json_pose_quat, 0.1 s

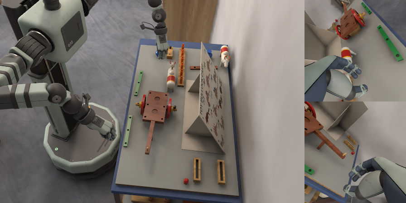R 469 -333 184, 8 0 -100, 99 8 8, 18, tips 13 24 105, 19 55 106, 5 54 106, -9 33 55. L 449 240 120, -10 12 -99, -63 76 15, 24, tips 13 -21 104, 20 -58 105, 6 -57 105, -8 -34 55. Base. Camera 859 -834 1171, -24 58 -78, 92 40 2
{"right": {"position": [0.469, -0.333, 0.184], "rotation": [0.030, 0.676, 0.736, 0.030], "gripper": 0.018, "thumb": [0.013, 0.024, 0.105], "index": [0.019, 0.055, 0.106], "middle": [0.005, 0.054, 0.106], "ring": [-0.009, 0.033, 0.055]}, "left": {"position": [0.449, 0.240, 0.120], "rotation": [0.025, 0.338, -0.938, -0.073], "gripper": 0.024, "thumb": [0.013, -0.021, 0.104], "index": [0.020, -0.058, 0.105], "middle": [0.006, -0.057, 0.105], "ring": [-0.008, -0.034, 0.055]}, "base": [0.000, 0.000, 0.000]}

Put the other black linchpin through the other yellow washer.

{"right": {"middle": [0.004, 0.053, 0.106], "ring": [-0.009, 0.033, 0.056]}, "left": {"position": [0.446, 0.297, 0.108], "rotation": [0.019, 0.343, -0.938, -0.047], "index": [0.021, -0.058, 0.106], "ring": [-0.008, -0.034, 0.056]}}
